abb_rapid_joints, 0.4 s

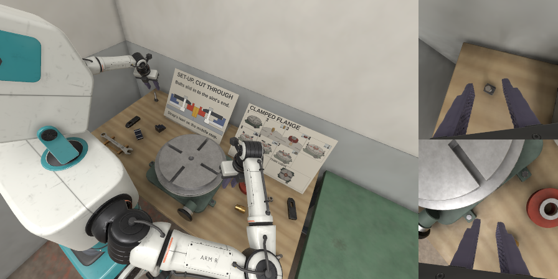R joints 67 65 -57 109 92 -100 -6, 415 -305 146, -3 13 -99, 75 -65 -11, 27. L joints 101 39 -122 50 -83 57 -139, 686 460 112, 36 20 -91, 48 -88 0, 48. Torso joints 371. Base. Camera 59 -430 862, 53 36 -77, 61 -79 6
T_ROB_R: MoveAbsJ [67.5,65.1,-57.4,109.2,91.9,-100.4,-6.4], vmax, fine, tool0;
T_ROB_R: g_MoveTo 27.4;
T_ROB_L: MoveAbsJ [100.5,38.9,-122.0,50.1,-83.1,57.2,-138.8], vmax, fine, tool0;
T_ROB_L: g_MoveTo 48.0;
Set_torso [371.3];
Set_base [0.0,0.0,0.0];

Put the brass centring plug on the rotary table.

T_ROB_R: MoveAbsJ [59.7,70.7,-54.8,98.3,101.2,-93.3,-41.0], vmax, fine, tool0;
T_ROB_R: g_MoveTo 70.4;
T_ROB_L: MoveAbsJ [100.4,38.8,-122.0,50.0,-83.0,57.3,-138.9], vmax, fine, tool0;
Set_base [-0.2,0.1,0.0];
